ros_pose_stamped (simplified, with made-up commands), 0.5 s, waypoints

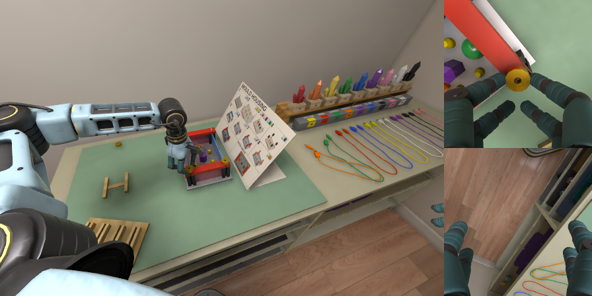R 431 -340 274, 0 0 -100, 24 97 0, 112, tips 19 -66 131, 19 66 131, -19 66 131, -19 -66 131. L 417 332 118, 0 0 -100, -100 -5 0, 23, tips 19 19 131, 19 -20 131, -19 -11 128, -19 11 129. Base. Head 27 45. Camera 125 36 604, 63 32 -71, 45 -89 0
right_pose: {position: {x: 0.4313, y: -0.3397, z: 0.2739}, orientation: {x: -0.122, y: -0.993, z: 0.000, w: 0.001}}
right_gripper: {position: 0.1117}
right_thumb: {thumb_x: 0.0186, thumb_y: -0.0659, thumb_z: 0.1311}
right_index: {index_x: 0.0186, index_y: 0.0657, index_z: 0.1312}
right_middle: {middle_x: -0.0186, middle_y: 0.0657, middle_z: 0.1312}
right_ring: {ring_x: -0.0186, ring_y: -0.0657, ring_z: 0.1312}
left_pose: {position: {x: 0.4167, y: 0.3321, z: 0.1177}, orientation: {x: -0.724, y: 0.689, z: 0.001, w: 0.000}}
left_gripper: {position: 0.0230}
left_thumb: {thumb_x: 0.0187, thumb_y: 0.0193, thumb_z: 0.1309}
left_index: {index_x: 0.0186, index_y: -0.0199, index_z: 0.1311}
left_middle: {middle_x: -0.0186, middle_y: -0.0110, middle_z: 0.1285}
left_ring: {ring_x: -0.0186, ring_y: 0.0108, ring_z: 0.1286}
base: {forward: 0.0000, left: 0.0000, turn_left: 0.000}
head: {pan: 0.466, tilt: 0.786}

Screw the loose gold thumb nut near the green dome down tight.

right_pose: {position: {x: 0.4312, y: -0.3395, z: 0.2739}, orientation: {x: -0.122, y: -0.993, z: -0.001, w: 0.002}}
left_pose: {position: {x: 0.4260, y: 0.3308, z: 0.1173}, orientation: {x: -0.530, y: 0.848, z: 0.001, w: 0.003}}
left_gripper: {position: 0.0083}
left_thumb: {thumb_x: 0.0186, thumb_y: 0.0130, thumb_z: 0.1291}
left_index: {index_x: 0.0186, index_y: -0.0084, index_z: 0.1276}
left_middle: {middle_x: -0.0186, middle_y: -0.0104, middle_z: 0.1279}
left_ring: {ring_x: -0.0186, ring_y: 0.0102, ring_z: 0.1280}
base: {forward: 0.0002, left: -0.0001, turn_left: 0.000}
